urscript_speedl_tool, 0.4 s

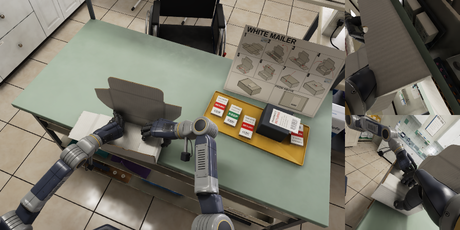R -37 839 415, -30 95 8, -92 -31 25, 61, tips 15 9 125, 21 84 125, 4 85 125, -12 85 122, -28 86 110. L -199 856 516, -6 33 94, -100 1 -7, 0, tips 14 -39 123, 21 -51 125, 2 -51 125, -12 -50 121, -27 -49 109. Base. Camera 1753, 3 84 54, 100 -4 0

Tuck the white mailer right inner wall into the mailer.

speedl(in_tool([0.001, -0.015, 0.016, 0.25, 0.00, 0.00]), a=5) # right
rq_move(151) # right
set_thumb([0.000, 0.002, 0.000]) # right
set_index([-0.001, -0.007, 0.000]) # right
set_middle([0.000, -0.007, 0.000]) # right
set_ring([0.000, -0.013, 0.000]) # right
set_little([0.000, -0.012, -0.002]) # right
speedl(in_tool([0.000, 0.000, 0.000, 0.00, 0.00, 0.00]), a=5) # left
rq_move(255) # left
set_thumb([0.000, 0.000, 0.000]) # left
set_index([0.000, 0.000, 0.000]) # left
set_middle([0.000, 0.000, 0.000]) # left
set_ring([0.000, 0.000, 0.000]) # left
set_little([0.000, 0.000, 0.000]) # left
set_base([0.000, 0.000, 0.000])
